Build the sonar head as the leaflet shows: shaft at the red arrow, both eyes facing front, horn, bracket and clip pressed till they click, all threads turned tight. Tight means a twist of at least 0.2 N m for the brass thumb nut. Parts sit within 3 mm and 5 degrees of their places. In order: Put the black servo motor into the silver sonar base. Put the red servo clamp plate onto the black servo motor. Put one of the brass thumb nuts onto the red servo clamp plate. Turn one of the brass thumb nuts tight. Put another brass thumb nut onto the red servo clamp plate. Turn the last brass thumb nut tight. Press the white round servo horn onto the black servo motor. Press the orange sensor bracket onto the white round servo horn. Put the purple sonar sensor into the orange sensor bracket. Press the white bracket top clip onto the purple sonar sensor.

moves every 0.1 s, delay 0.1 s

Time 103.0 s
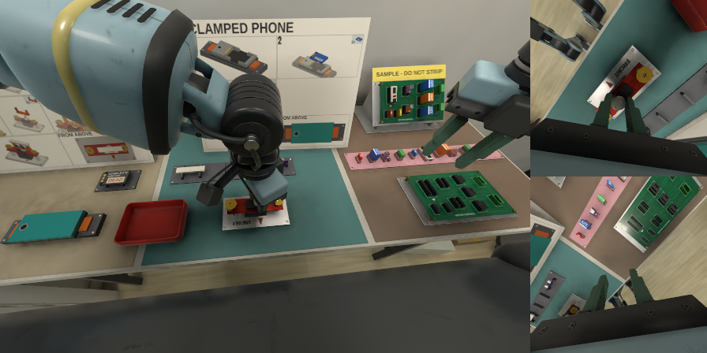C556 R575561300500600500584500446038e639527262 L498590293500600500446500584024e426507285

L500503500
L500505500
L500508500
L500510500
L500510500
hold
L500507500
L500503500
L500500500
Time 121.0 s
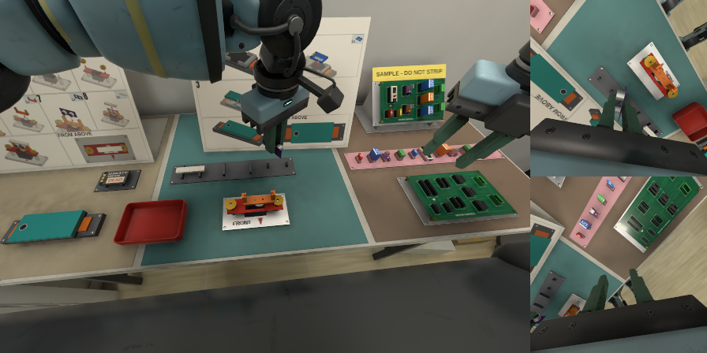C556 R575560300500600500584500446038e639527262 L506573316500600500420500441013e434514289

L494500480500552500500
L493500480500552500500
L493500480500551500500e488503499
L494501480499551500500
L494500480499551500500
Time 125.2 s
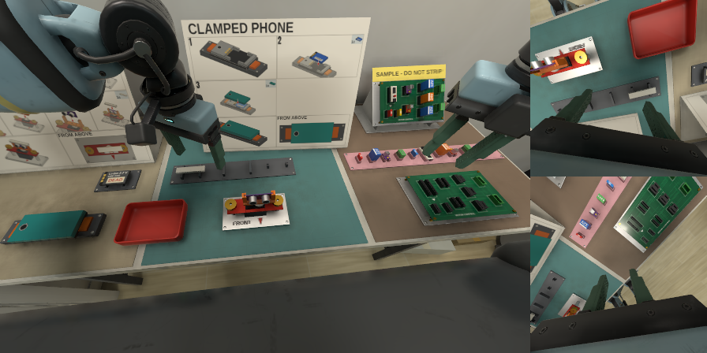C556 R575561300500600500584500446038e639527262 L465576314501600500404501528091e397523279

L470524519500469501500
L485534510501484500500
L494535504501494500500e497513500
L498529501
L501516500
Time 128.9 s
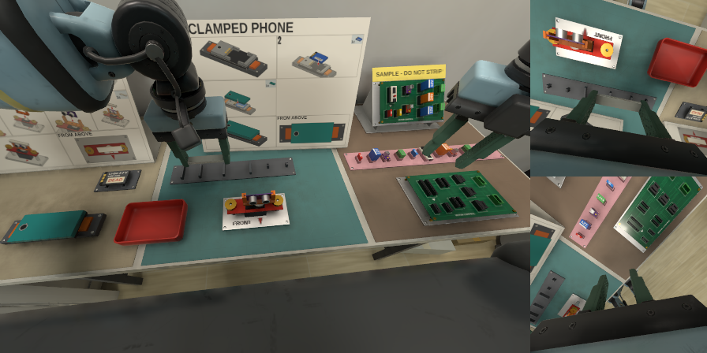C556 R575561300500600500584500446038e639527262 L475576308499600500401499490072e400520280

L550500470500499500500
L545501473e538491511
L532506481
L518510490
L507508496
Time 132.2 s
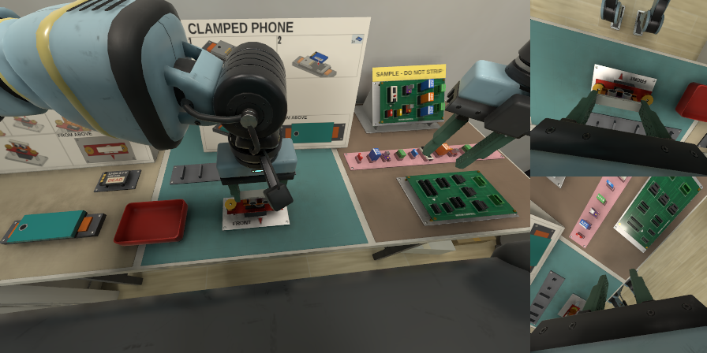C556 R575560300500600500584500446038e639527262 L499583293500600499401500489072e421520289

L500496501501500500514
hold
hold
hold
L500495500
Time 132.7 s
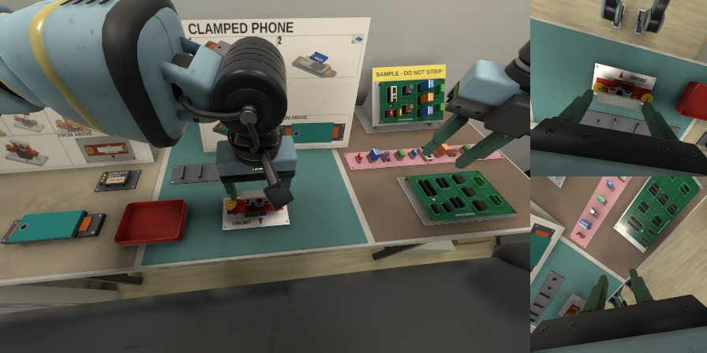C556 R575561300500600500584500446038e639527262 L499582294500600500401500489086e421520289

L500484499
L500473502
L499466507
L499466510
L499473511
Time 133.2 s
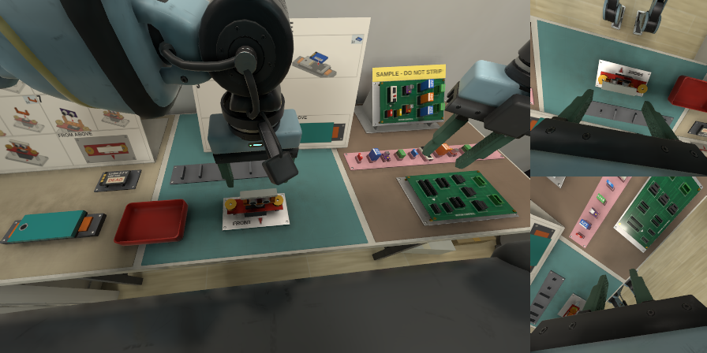C556 R575561300500600500584500446038e639527262 L499569296500600500401500489086e421515287

L499483508499500500500
L499493504
hold
hold
hold
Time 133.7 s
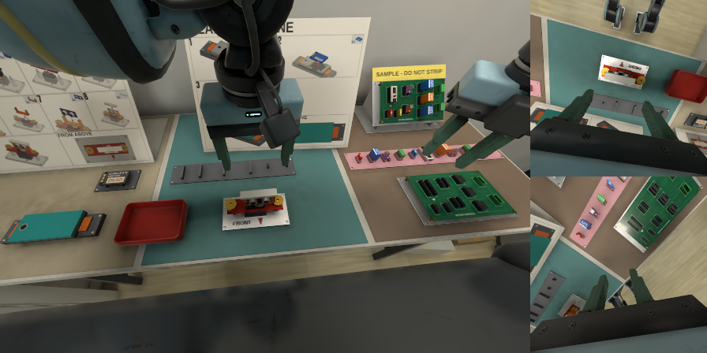C556 R575561300500600500584500446038e639527262 L498563298500600500401500489086e421512286

hold
hold
hold
hold
hold
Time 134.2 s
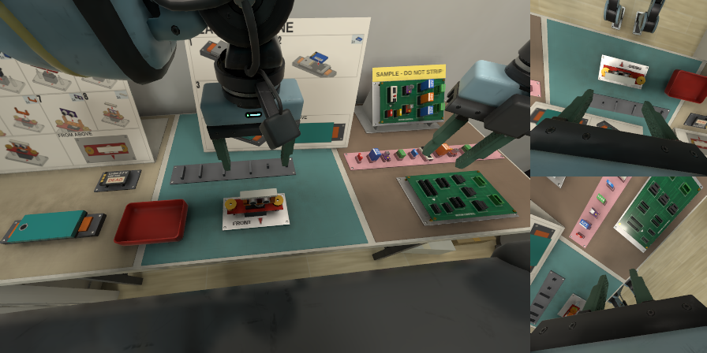C556 R575561300500600500584500446038e639527262 L498563298500600500401500489086e421512286

done
